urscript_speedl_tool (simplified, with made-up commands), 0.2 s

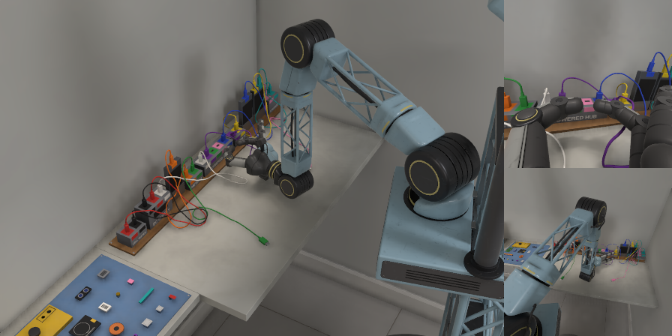R -83 1374 1904, -71 -2 70, 70 -5 71, 16, tips 0 -20 158, 30 121 160, 0 19 160, -30 123 159. Base. Camera 2290, -1 61 79, 100 2 0

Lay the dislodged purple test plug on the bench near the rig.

speedl(in_tool([0.006, -0.019, -0.037, -0.01, 0.01, 0.02]), a=5)
rq_move(230)
set_thumb([0.000, 0.000, 0.000])
set_index([0.000, 0.000, 0.000])
set_middle([0.000, -0.006, 0.000])
set_ring([0.000, 0.000, 0.000])
set_base([0.000, 0.000, 0.00])
